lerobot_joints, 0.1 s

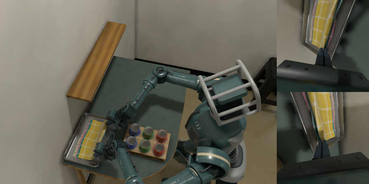R joints 88 10 -95 83 51 -75 -11, 594 16 819, 62 0 -79, 79 1 62, 2. L joints 102 46 -113 103 57 -56 -19, 590 218 822, 62 0 -78, -78 -1 -62, 2. Torso joints 250. Base. Camera 259 713 2064, 14 -61 -78, -97 -25 2
{"right_j1.pos": 88.1, "right_j2.pos": 9.9, "right_j3.pos": -95.1, "right_j4.pos": 82.6, "right_j5.pos": 51.3, "right_j6.pos": -75.2, "right_j7.pos": -10.8, "right_grip.pos": 2, "left_j1.pos": 101.6, "left_j2.pos": 46.5, "left_j3.pos": -112.6, "left_j4.pos": 102.7, "left_j5.pos": 57.3, "left_j6.pos": -55.8, "left_j7.pos": -18.8, "left_grip.pos": 2, "t1.pos": 249.8, "forward.pos": 0.0, "left.pos": 0.0, "turn_left.pos": 0.0}

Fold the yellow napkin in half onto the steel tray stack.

{"right_j1.pos": 88.0, "right_j2.pos": 10.1, "right_j3.pos": -95.4, "right_j4.pos": 83.8, "right_j5.pos": 50.2, "right_j6.pos": -75.6, "right_j7.pos": -9.6, "right_grip.pos": 0, "left_j1.pos": 101.3, "left_j2.pos": 47.2, "left_j3.pos": -112.7, "left_j4.pos": 104.2, "left_j5.pos": 55.5, "left_j6.pos": -55.9, "left_j7.pos": -17.4, "left_grip.pos": 5, "t1.pos": 249.8, "forward.pos": -0.1, "left.pos": 0.0, "turn_left.pos": 0.0}
